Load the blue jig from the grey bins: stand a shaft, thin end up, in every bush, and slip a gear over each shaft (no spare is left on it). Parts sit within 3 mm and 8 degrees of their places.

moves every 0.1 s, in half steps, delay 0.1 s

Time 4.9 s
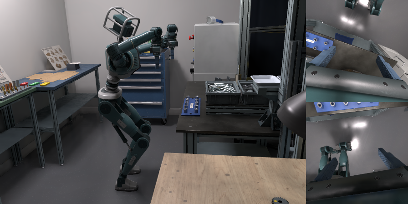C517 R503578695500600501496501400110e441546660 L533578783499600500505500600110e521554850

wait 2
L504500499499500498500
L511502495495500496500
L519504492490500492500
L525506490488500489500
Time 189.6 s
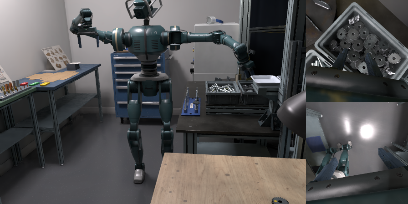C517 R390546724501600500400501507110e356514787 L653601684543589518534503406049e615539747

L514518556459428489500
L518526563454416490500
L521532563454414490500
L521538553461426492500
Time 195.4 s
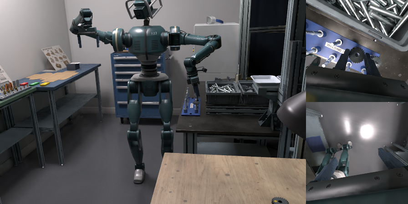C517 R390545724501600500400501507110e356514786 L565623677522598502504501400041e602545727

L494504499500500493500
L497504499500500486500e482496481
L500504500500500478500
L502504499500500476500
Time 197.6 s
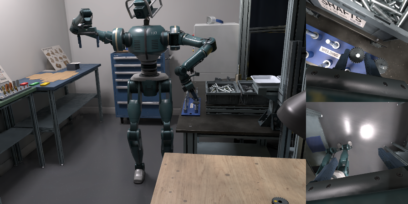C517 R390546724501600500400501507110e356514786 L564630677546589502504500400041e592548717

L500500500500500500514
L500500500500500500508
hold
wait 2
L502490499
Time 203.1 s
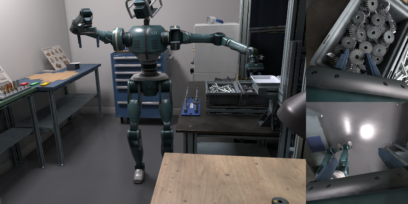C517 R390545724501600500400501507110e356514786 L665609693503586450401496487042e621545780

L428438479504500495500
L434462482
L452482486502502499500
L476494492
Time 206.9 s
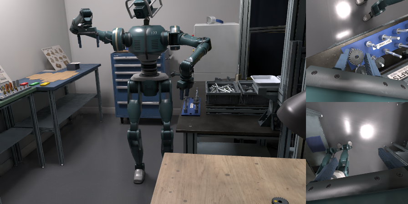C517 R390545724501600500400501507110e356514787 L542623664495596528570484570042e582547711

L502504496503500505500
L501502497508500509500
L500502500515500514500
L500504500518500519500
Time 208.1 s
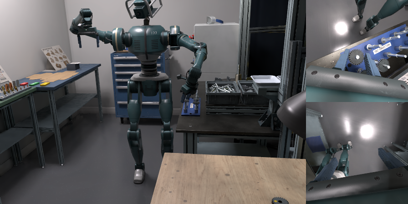C517 R390545724501600500400501507110e356514787 L542627664478587544572485567042e574555708

L500510500
L500510500
L500510500
L500506500
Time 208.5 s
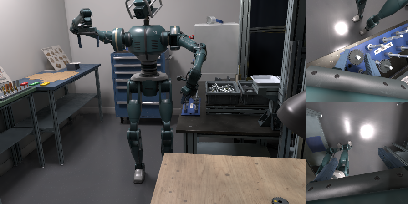C517 R390545724501600500400501507110e356514787 L542630664478587544572485567042e573556708

hold
L502502499
hold
L500502500
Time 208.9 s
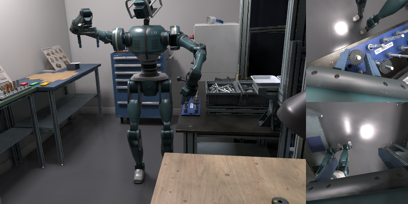C517 R390545724501600500400501507110e356514787 L543630664478587544572485567042e573556708

hold
L500502500500500500514
L500502500500500500507
hold
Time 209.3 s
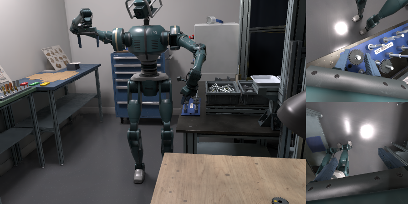C517 R390545724501600500400501507110e356514787 L542630664478587544572485567044e573556708

hold
L500490500
L500474500
L502446499500496500500
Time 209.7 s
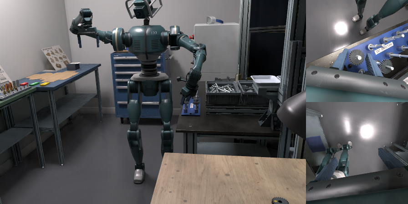C517 R390545724501600500400501507110e356514787 L542630664478587544573485567049e573556708

L504414499501494497500
L517394503498482489500
L534390508498464479500
Re500500500 L561404515497446473500e571434541
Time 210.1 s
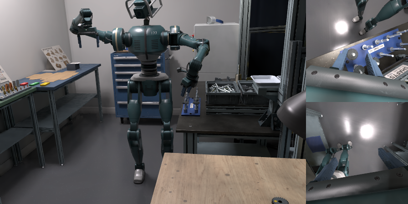C517 R390546724501600500400501507110e356514787 L544613664478588542567483572049e581547710

L586428519495436467500
L606452525495430467500
L618474529494426470500
L624488530491424472500
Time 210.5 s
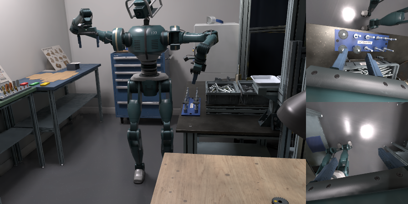C517 R390546724501600500400501507110e356514787 L561597668483594529525476594049e597536722

L625498531490424475500
L627502530490424478500
L627504530488424482500
L627508530486422483500
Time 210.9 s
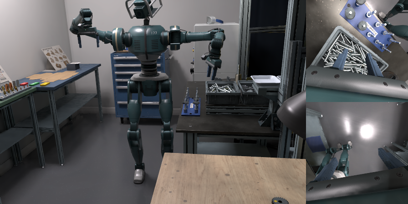C517 R390545724501600500400501507110e356514787 L588595674489598514466483593049e611535740

L625508531485422486500
L624510530483422490500
L626510529481422493500
L627512530481424496500
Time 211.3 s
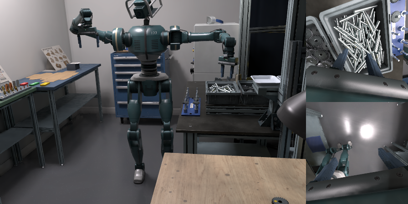C517 R390545724501600500400501507110e356514787 L615597681496600498420498559049e618538757

L627512530480424499500
L624510530478424500500
L621510529478426503500
L602510526479438505500
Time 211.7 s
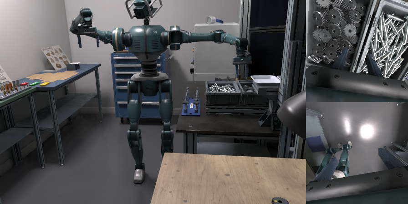C517 R390545724501600500400501507110e356514787 L642599687502598482400503506049e621540769

L574508517484456506500
L543504510492474503500
L517500503
L503500501499498498500
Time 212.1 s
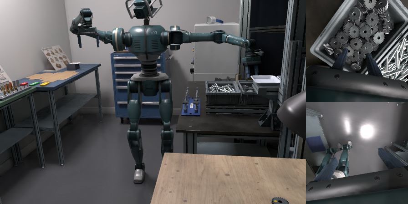C517 R390545724501600500400501507110e356514787 L658601691507596473404498471049e621540773

hold
hold
L503510491503500501500
L507524481504500502500
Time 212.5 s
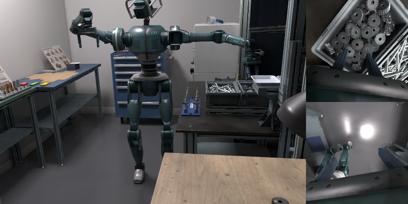C517 R390545724501600500400501507110e356514786 L659601691508596472405499470049e621540772

L507542474507500503500
L508554476507500503500
L505554482
L502544492
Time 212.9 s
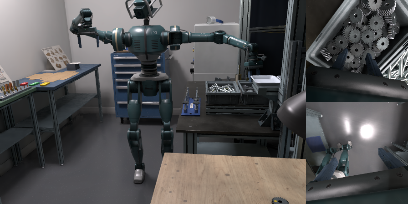C517 R390545724501600500400501507110e356514787 L660611686505597477405498470049e619541761

L501528497502500499500
L502516499
L500508500
hold
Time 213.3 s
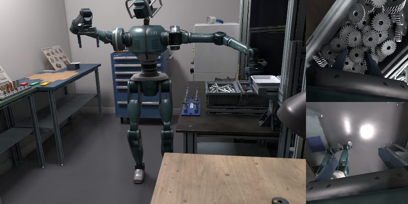C517 R390545724501600500400501507110e356514787 L661616685506597477405499470049e619542759

hold
hold
L500502500500500500460
L500502500500500500460
L500502500501500502460
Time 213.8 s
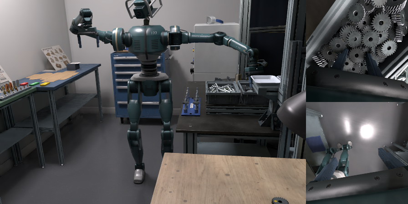C517 R390546724501600500400501507110e356514787 L661616685506597477405499470049e619542759

L498502501501500502460
L500500500500500500490
L500492500500500500490
L498480501498500501490
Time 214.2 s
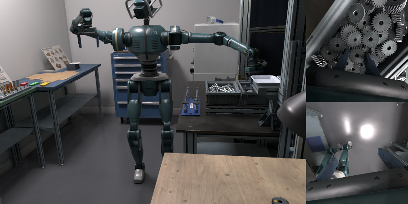C517 R390545724501600500400501507110e356514787 L661616685506597478405499470041e619542759

L490454500496500498500
L478432500493500497500
L458422499489500495500
L445430501488500493500
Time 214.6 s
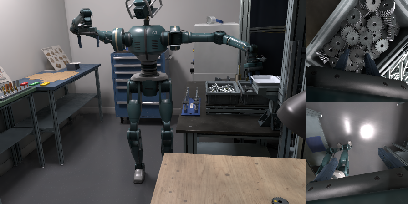C517 R390545724501600500400501507110e356513786 L657605685507596474405499470041e620540768

L446450503489500495500
L458472502
L477490498497500499500
L492498498
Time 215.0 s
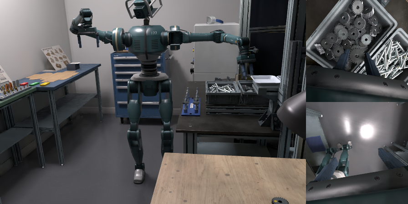C517 R390545724501600500400501507110e356513786 L647596686510594468405500470041e621540776

hold
hold
L479500502503504501500
L452500504506506501500
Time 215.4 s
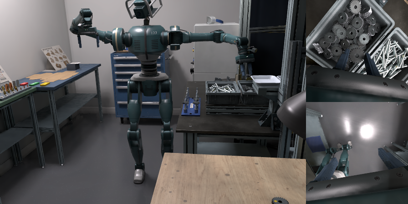C517 R390545724501600500400501507110e356514786 L646596686510594468405500470041e621540776

L414500505509510499500
L385500508512514499500
L369502509513516501500
L362506511514516503500
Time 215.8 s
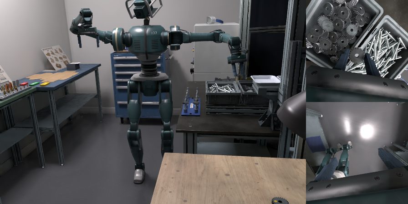C517 R390545724501600500400501507110e356514786 L630596687509596473403502477041e621540777

L360510510514518503500
L361516509514518503500
L364524510515518504500
L366532509513518505500
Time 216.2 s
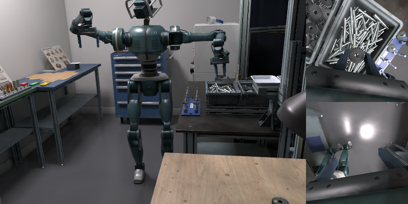C517 R390545724501600500400501507110e356513786 L601598689505598481401503489041e621540771

Re500500500 L373548508512516504500e487500427
L387564508511514502500
L417572505507510503500
L442580508505508504500
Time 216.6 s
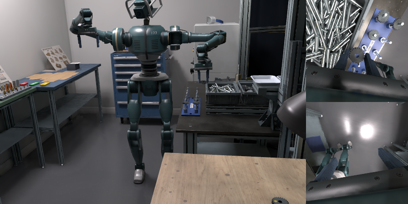C517 R390545724501600500400501507110e356513786 L574608691501599490400501501041e618540756

L472560505
L491534501
L500514500
hold
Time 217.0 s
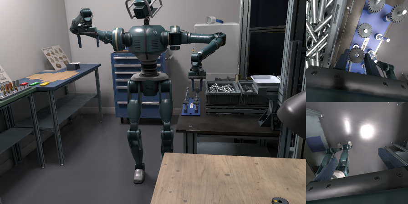C517 R390545724501600500400501507110e356513787 L566621692499600492400500505041e615543749

L500500500
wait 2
L500504500504500499500
L500508500509500499500
L499508503
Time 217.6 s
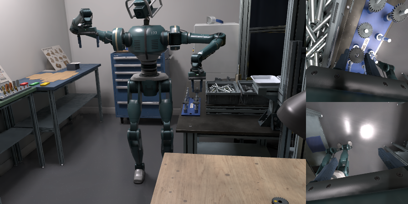C517 R390545724501600500400501507110e356514787 L566622692499600493400500505041e615543748

L501506504
L500506507
L502506506
L501504504496500501500
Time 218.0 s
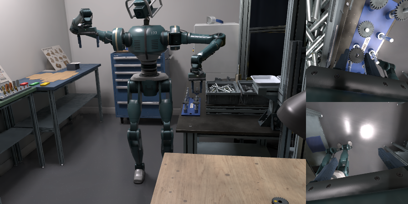C517 R390545724501600500400501507110e356514787 L566624693500600496400500505041e615544748

L499504503491500501500
L501504502483500500500
L502504499476500500500
L499506498472500502500
